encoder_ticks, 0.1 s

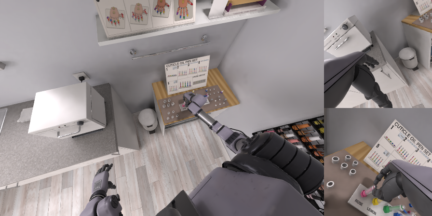R joints -12 26 90 7 -45 30, 411 -468 119, 0 0 -100, 93 -36 0, 3, tips 14 34 124, 22 59 125, 5 45 63, -12 43 56, -28 40 51. L joints -31 7 135 12 -68 -10, 300 260 230, 0 0 -100, -97 26 0, 96, tips 15 12 123, 26 -105 124, 5 -106 125, -16 -106 122, -40 -102 103. Torso joints 651. Base. Camera 206 -37 960, 31 -25 -92, -63 -78 0
1913,2340,3077,2133,1540,2391,3,14,34,124,22,59,125,5,45,63,-12,43,56,-28,40,51,1696,2123,3590,2189,1275,1929,96,15,12,123,26,-105,124,5,-106,125,-16,-106,122,-40,-102,103,651,0,0,2048

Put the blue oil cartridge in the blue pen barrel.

1910,2344,3087,2135,1534,2394,9,15,30,124,21,63,125,5,44,66,-12,42,58,-28,39,53,1697,2122,3590,2189,1275,1928,96,15,12,123,26,-105,124,5,-106,125,-16,-106,122,-40,-102,103,651,0,0,2048
